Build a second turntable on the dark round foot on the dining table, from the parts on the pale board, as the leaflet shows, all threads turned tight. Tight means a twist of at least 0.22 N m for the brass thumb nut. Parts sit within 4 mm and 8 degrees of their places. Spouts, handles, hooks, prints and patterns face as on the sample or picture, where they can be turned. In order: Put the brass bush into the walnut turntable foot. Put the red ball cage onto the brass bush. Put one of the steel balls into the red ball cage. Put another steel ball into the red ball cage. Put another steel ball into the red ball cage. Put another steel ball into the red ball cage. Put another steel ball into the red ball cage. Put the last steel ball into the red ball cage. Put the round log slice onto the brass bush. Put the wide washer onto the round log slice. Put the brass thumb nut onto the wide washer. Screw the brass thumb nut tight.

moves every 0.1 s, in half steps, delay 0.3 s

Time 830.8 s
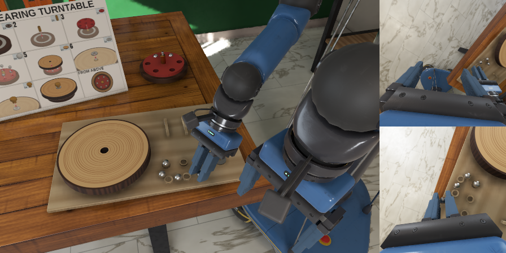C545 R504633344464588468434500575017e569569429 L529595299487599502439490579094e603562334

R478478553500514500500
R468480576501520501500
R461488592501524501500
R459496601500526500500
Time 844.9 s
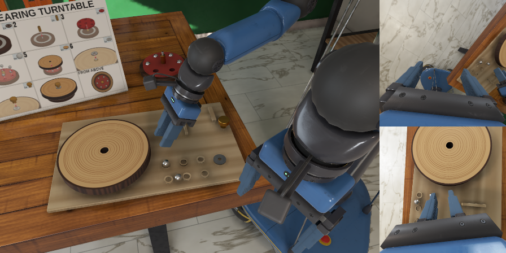C545 R483629366456588481458499591029e568569432 L529595299487599502439490579094e603562334

hold
hold
R500500500500500500500
R500500500
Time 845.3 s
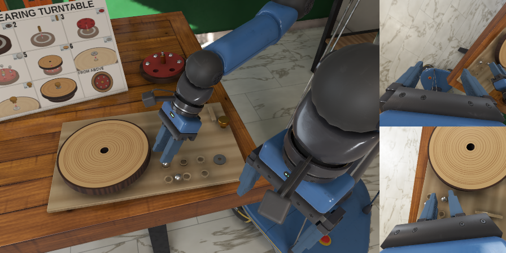C545 R483632358458587476450500587029e564568428 L529595299487599502439490579094e603562334

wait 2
R500508500
R500518500
R500526500
R501530501
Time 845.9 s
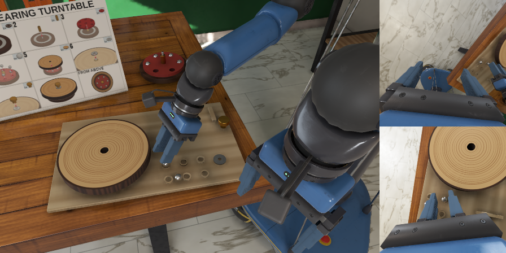C545 R483632358458587476450500587029e564568428 L529595299487599502439490579094e603562334

R500524500
R500514500
hold
hold
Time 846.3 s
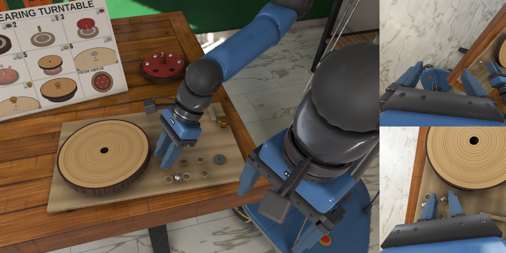C545 R483637358458588476450500587029e563568427 L529595299487599502439490579094e603562334

R500500500500500500485
hold
hold
hold
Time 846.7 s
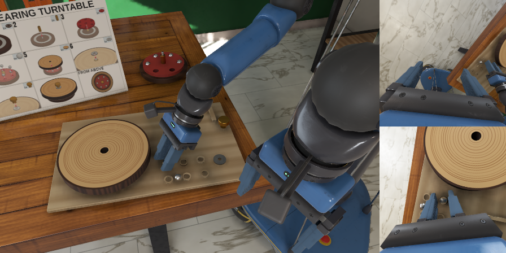C545 R483639358458587476450500587029e563568427 L529595299487599502439490579094e603562334

R500496500
R500484500
R501472501500500500496
R501472501
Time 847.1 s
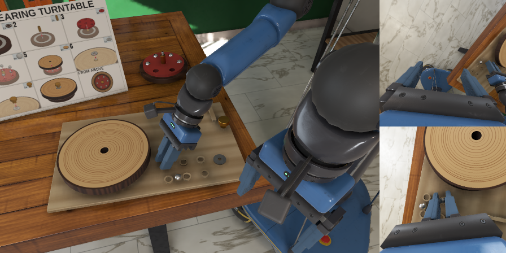C545 R483639358458588476450500587017e563568427 L529595299487599502439490579094e603562334

R501478501
R500486500
hold
hold
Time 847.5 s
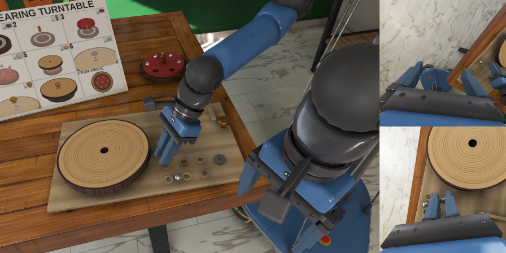C545 R483634358458587476450500587017e563568427 L529595299487599502439490579094e603562334

hold
R500490511500502500500
R500478524500508500500
R498478547500514500500
R497482571501520499500
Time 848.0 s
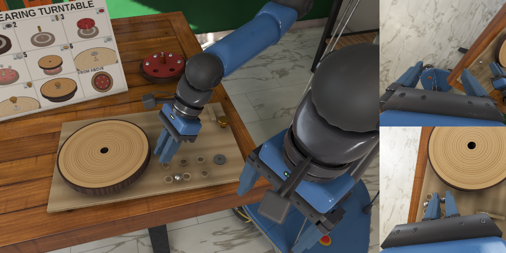C545 R483633358458588476450500587017e564568428 L529595299487599502439490579094e603562334

R498490591501526499500
R496496602501530499500
R497498606501532499500
R499498608501532499500
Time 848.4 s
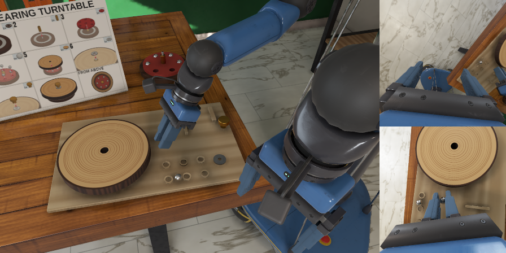C545 R483629368456588481459500591017e568569433 L529595299487599502439490579094e603562334

R499498608501532499500
R499498608501532499500
R499500608501532499500
R500500609500532500500
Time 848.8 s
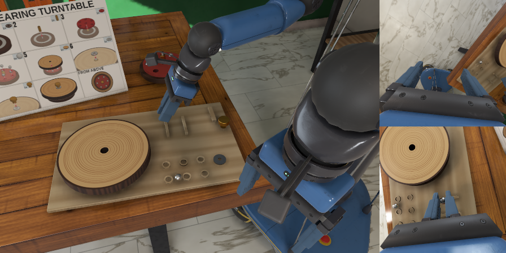C545 R482628391454589491482500598017e576570440 L529595299487599502439490579094e603562334

R500500609501532499500
R499502608501532499500
R499502608501534499500
R501500608501534499500
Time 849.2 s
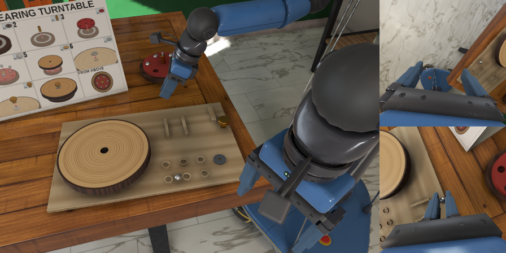C545 R482628416455589502506501600017e583570444 L529595299487599502439490579094e603562334

R504500605501532499500
R505504597501528499500
R506516576503522500500
R505528554503516500500
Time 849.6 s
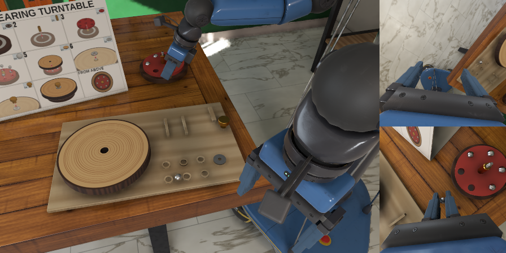C545 R482628440458590513531501595017e586570443 L529595299487599502439490579094e603562334

R503530530500510500500
R499522510500504500510
R499512501500500500509
hold
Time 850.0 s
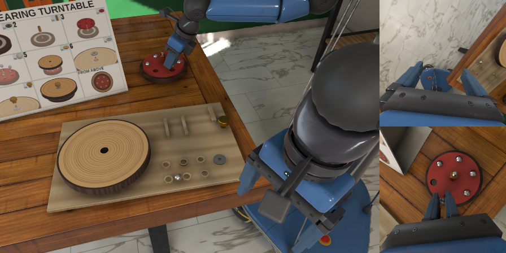C545 R484631457462590521547500588017e586570442 L529595299487599502439490579094e603562334

hold
hold
hold
hold
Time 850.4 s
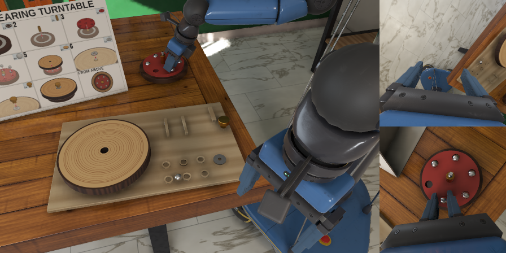C545 R484635458462590521549500587027e585570442 L529595299487599502439490579094e603562334

hold
R500490500
R501482499500500500503
R501480490500498500500
R499484475500492500500
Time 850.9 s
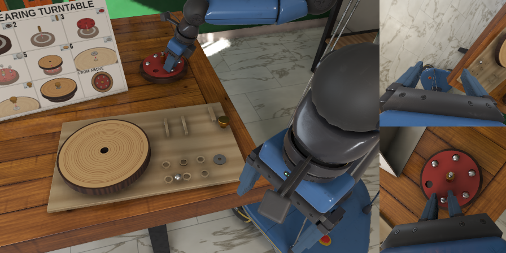C545 R484634458462590521549500587026e585570442 L529595299487599502439490579094e603562334

R499486445500484500500
R498488417501476501500
R500492400501470501500
R504496389499466501500
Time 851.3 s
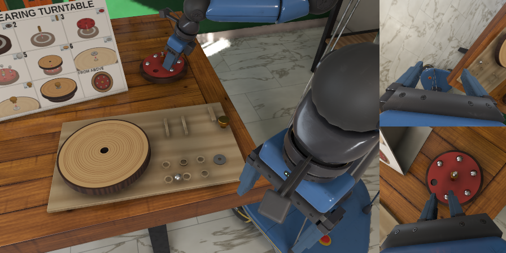C545 R483630454461590520545500589029e586570442 L529595299487599502439490579094e603562334

R505498385499466501500
R507498387499466501500
R507498387499466501500
R507498387499466501500
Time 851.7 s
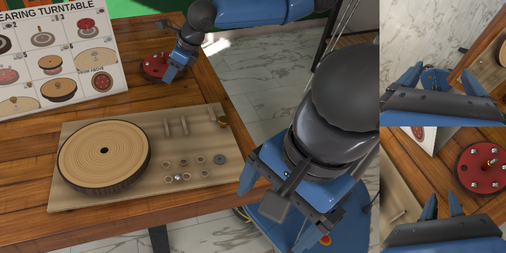C545 R484629431457589511523499597029e587570444 L529595299487599502439490579094e603562334

R507498387499466501500
R508498385499464501500
R508498385499464501500
R508498385499466501500
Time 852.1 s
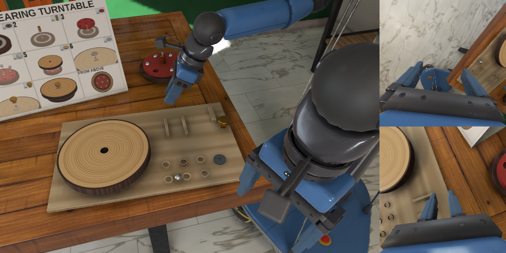C545 R485629406454589499497499600029e583570445 L529595299487599502439490579094e603562334

R511498385499466501500
R511500385497466500500
R511498388497468500500
R511498393499470501500
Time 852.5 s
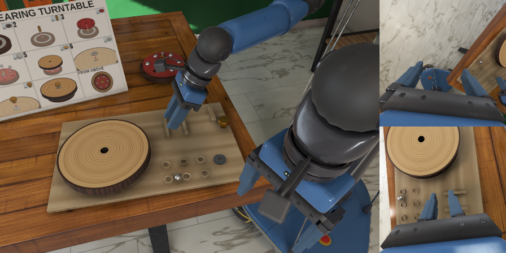C545 R487628380455588487471499596029e576570440 L529595299487599502439490579094e603562334

R511506409499474501500
R509512429497478500500
R505514456497486500500
R503512476500492500500
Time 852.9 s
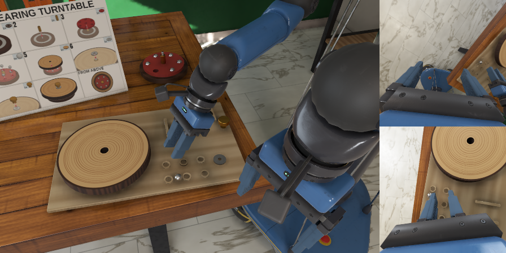C545 R490629356458588476449499586029e568569431 L529595299487599502439490579094e603562334

hold
hold
hold
R500500500
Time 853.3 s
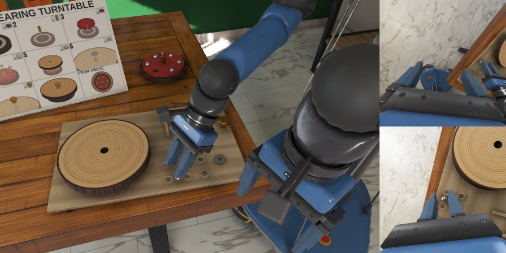C545 R491632347460588472441499581029e564568425 L529595299487599502439490579094e603562334

R500502500
R500508500
R499516499
R499524499
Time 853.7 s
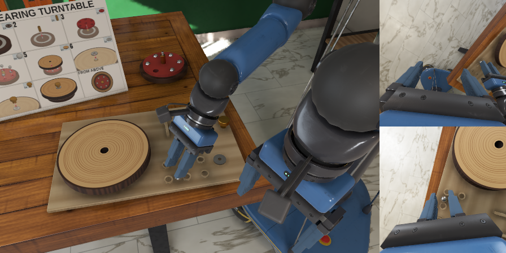C545 R491632347461588472441499581029e564568425 L529595299487599502439490579094e603562334

R500530500
R501524501
R501514501
R501508501
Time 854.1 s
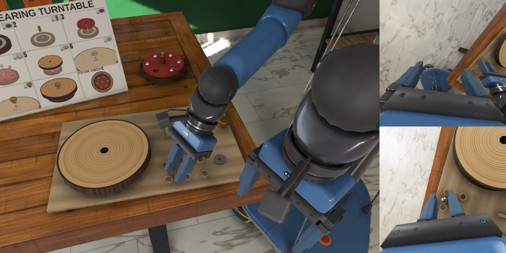C545 R491636347461588472442499581029e563567424 L529595299487599502439490579094e603562334

hold
hold
R500498500500500500485
hold
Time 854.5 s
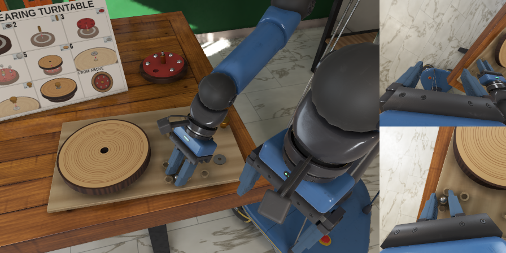C545 R491639347461588472442499581029e563567423 L529595299487599502439490579094e603562334

hold
hold
hold
hold
R500496500500500500496
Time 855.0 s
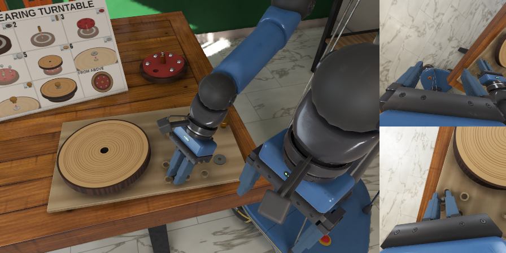C545 R491639347461588472442499581017e563567423 L529595299487599502439490579094e603562334

R500484500
R500474500
R500472500
R501476501
R501486501
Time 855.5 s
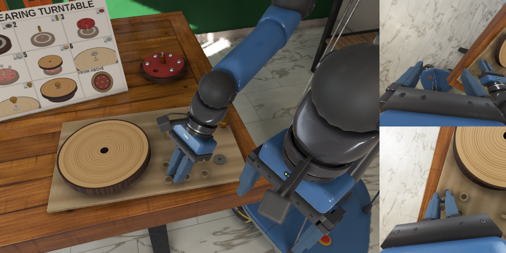C545 R491637347461588472442499581017e563567424 L529595299487599502439490579094e603562334

hold
hold
R498490509500502500500
R494480524500506500500
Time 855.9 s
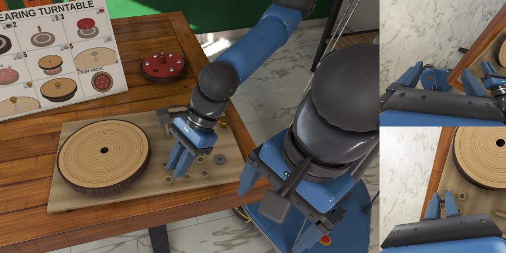C545 R491633347461588472441499581017e564568425 L529595299487599502439490579094e603562334

R488478549499512501500
R483480571500518500500
R480488590500522500500
R477496599500526500500
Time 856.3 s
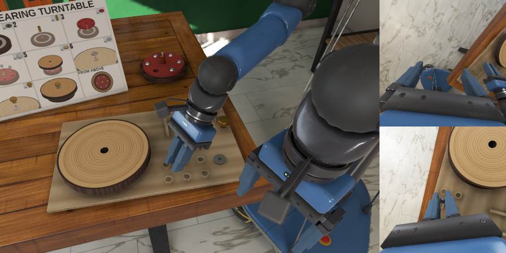C545 R490630351460588473444499583017e565568426 L529595299487599502439490579094e603562334

R476498603500528500500
R477498604501526501500
R479498603501526501500
R479498603501526501500
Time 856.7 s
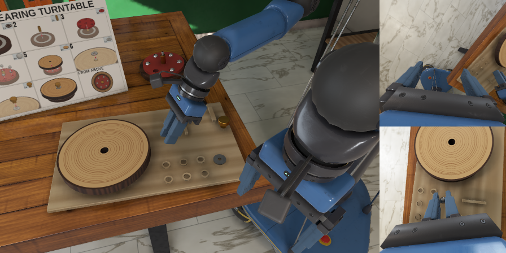C545 R485628371456588480460500592017e570570435 L529595299487599502439490579094e603562334

R479498603500526500500
R480500604500528500500
R479500606501528501500
R479500603503526500500
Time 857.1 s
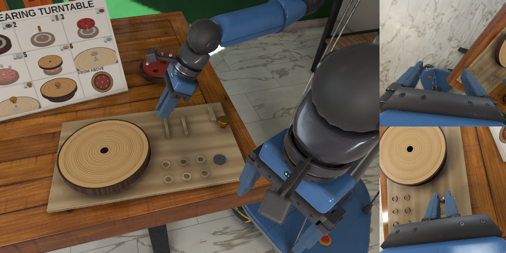C545 R481628394453588490479500598017e576570441 L529595299487599502439490579094e603562334

R480500604503526500500
R480502604501528501500
R480502604500528500500
R483500604500526500500
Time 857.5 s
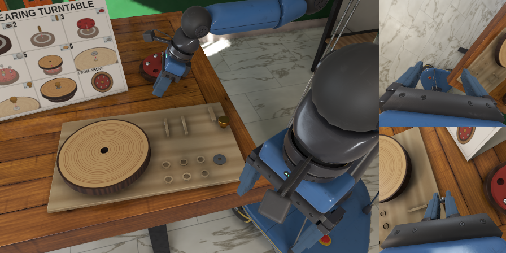C545 R476628418452588500499500600017e580570443 L529595299487599502439490579094e603562334

R483500601501526501500
R483504596503524500500
R486516577503520500500
R491526554500514500500
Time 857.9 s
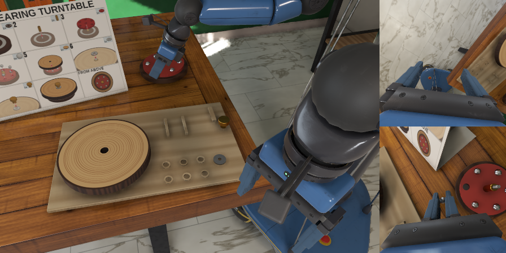C545 R472628441453588509520501598017e580570442 L529595299487599502439490579094e603562334

R494528527500508500500
R498522509501502501510
R500510500501500501509
hold
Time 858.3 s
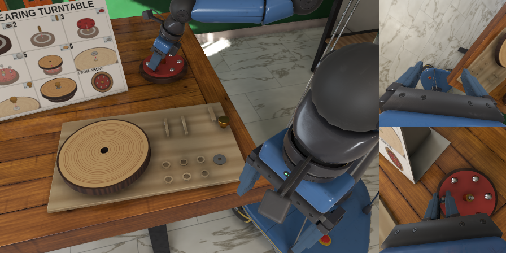C545 R470632456455588516533500595017e576570442 L529595299487599502439490579094e603562334

hold
R500500500
hold
hold
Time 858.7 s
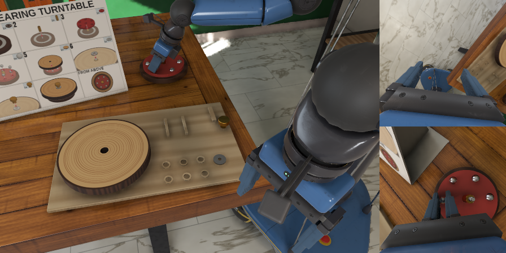C545 R470634456454587516533500594021e575570442 L529595299487599502439490579094e603562334

hold
R500490500
R501480499500500500540
R501480493499502501540
R502484483496506507540
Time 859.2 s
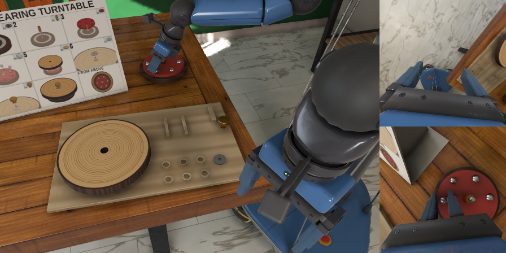C545 R470634456454587516533500594026e575570442 L529595299487599502439490579094e603562334

R501486463494512516540
R505488445490516523540
R506490435487518529533
R507496433484518529500
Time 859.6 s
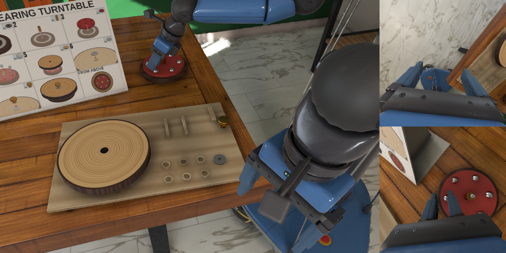C545 R470630454451586516536503593030e577570442 L529595299487599502439490579094e603562334

R509496432481516526500
R509496432478516526500
R509496432476514526500
R509496432474512525500
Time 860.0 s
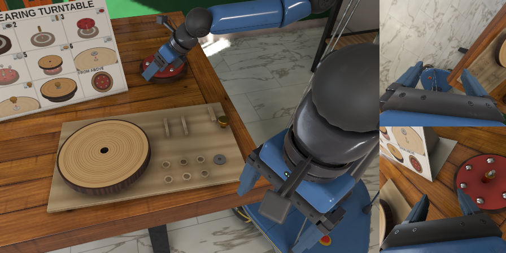C545 R471629439437576516546521586070e585570443 L529595299487599502439490579094e603562334

R510496430473512524500
R510496430471510522500
R510496433470508521500
R510496433470506521500
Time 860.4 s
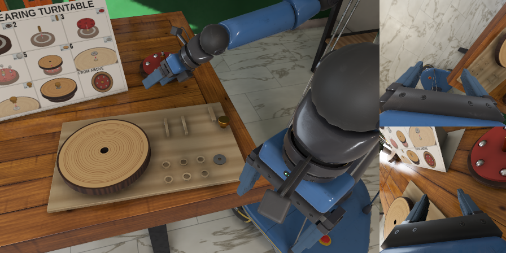C545 R473628422423563509548548573070e589570447 L529595299487599502439490579094e603562334

R510496433468504520500
R509496432467504518500
R509496432465502517500
R510496433465500517500
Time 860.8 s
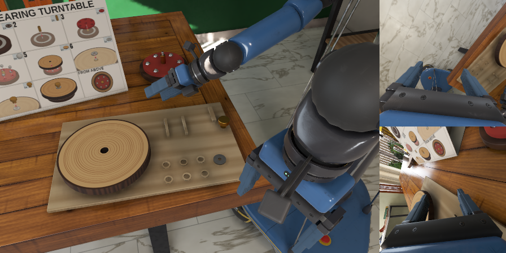C545 R475627408415552502543568560070e589569449 L529595299487599502439490579094e603562334

R510498436467500515500
R510498436467498515500
R510496436465496514500
R509498437465494514500
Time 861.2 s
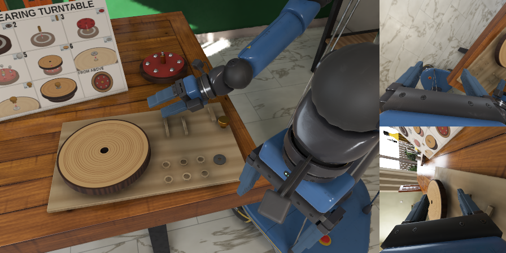C545 R478626393408539491533586540070e585570448 L529595299487599502439490579094e603562334

R505504445468494511500
R501508452472494510500
R497508465480496506500
R495508479489498503500
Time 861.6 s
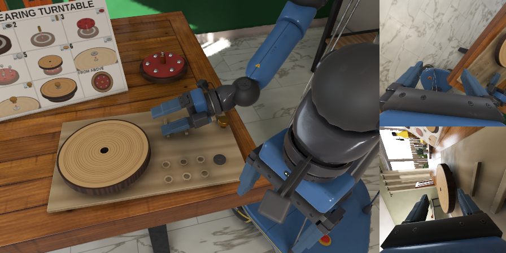C545 R480626379405525480522596517070e580570444 L529595299487599502439490579094e603562334

R497504492
hold
hold
hold
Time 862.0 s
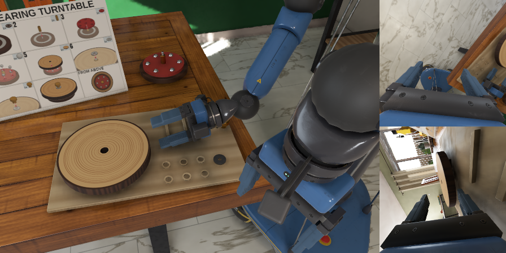C545 R479628372405518475517598505070e575570438 L529595299487599502439490579094e603562334

R500500500
R491504498
R480512495
R470516494
R464510492
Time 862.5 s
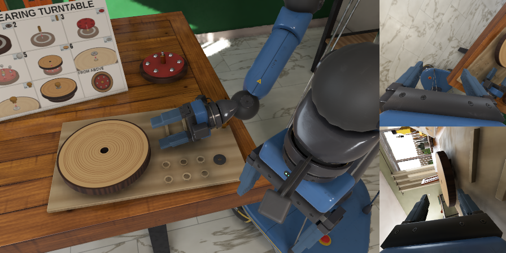C545 R479628372405518475517598505070e575570438 L529595299487599502439490579094e603562334

R466504490
R474500493
R483498495
hold
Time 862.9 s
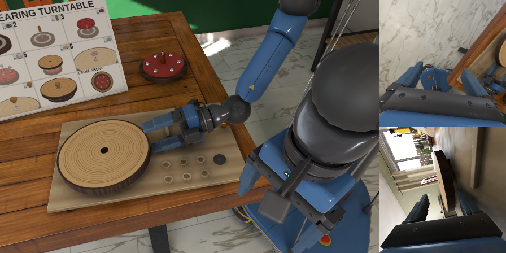C545 R473630371405518475517598505070e569569432 L529595299487599502439490579094e603562334

hold
R501500501500500500460
R500500500500500500460
R500500500500500500460
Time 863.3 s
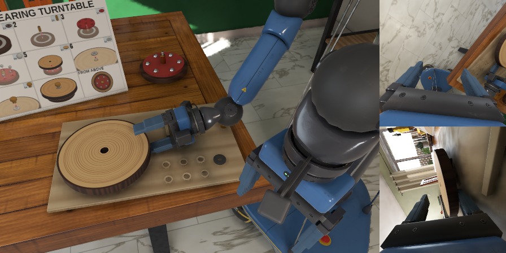C545 R468630369405518475517598505070e566569429 L529595299487599502439490579094e603562334

R500500500500500500460
R500498500499500501460
R500498500499500501461
R500498500
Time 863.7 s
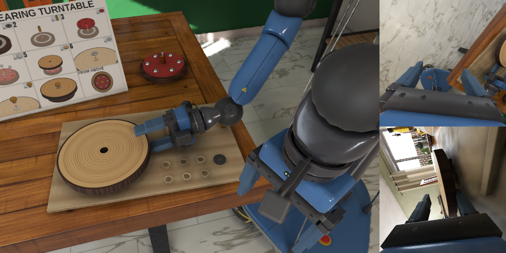C545 R469631370405518475517598505053e566569429 L529595299487599502439490579094e603562334

hold
R500500500
R501490499500500503500
R501480499499500507500
